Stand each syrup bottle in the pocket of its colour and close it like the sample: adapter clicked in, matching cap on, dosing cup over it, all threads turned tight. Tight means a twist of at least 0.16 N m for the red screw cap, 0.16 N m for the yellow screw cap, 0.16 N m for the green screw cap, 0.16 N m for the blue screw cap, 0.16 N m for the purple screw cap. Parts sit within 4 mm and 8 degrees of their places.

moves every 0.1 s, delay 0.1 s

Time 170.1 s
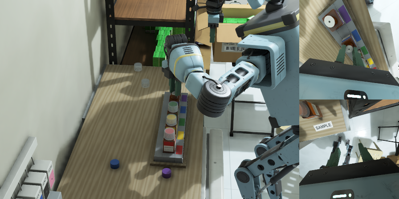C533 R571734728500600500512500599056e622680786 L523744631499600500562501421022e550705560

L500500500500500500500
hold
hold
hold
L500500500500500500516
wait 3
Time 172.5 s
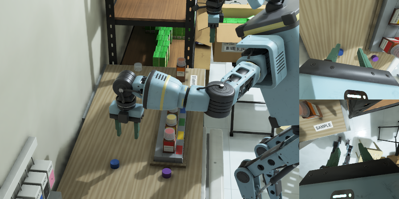C533 R570734728500600500512500599056e622680786 L476751567500600501597500475054e554705557

L475519467499490501500
L483514477499493501500
L492507490
L497502498
hold
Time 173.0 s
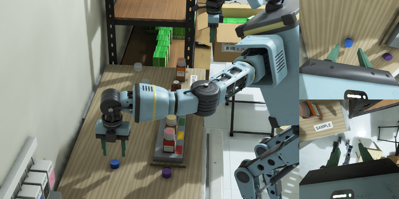C533 R570734728500600500512500599056e622680786 L467759555500600501599500488054e543708565

L499501500499500500500
L500501500
hold
hold
L499511501
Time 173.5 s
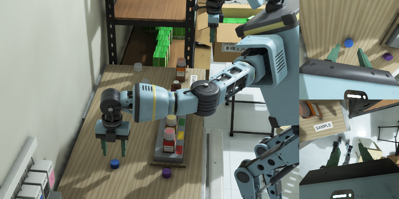C533 R570734728500600500512500599056e622680786 L466759555500600500599500488054e543708565

L499522501500500500495
L499526501
L500524501500500500493
L500516500
L500507500
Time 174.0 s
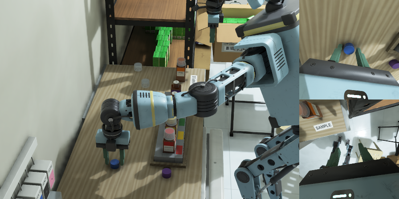C533 R570734728500600500512500599056e622680786 L466770555500600500599500488043e543710566

L500502500
hold
L500500500500500500482
hold
hold
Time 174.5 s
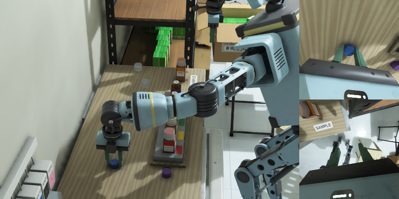C533 R570734728500600500512500599056e622680786 L466771555500600500599500488031e542710566

hold
L500500500500500500493
hold
L500500500500500500504
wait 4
L501488501500492500500
L503476504500483500500
L510470513500473501500
L516469522500465501500
L519470526501461500500
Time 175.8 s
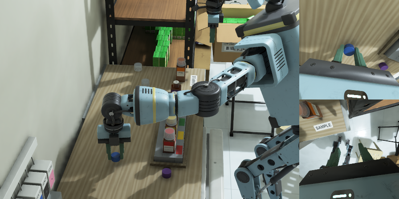C533 R570734728500600500512500599056e622680786 L469761559499600499598501520031e548706561

L521475530501461500500e517495488
L523479532501461500500
L524481533501460500500
L525482535501460500500
L526484536500460500500
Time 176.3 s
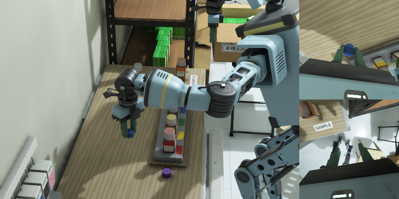C533 R570734728500600500512500599056e622680786 L480749574499600500564501577031e555704556

L526486536501459500500
L526487537501459500500e506500497
L527488537501459499500
L526489537501459500500e503494499
L526489537501460500500e503485500
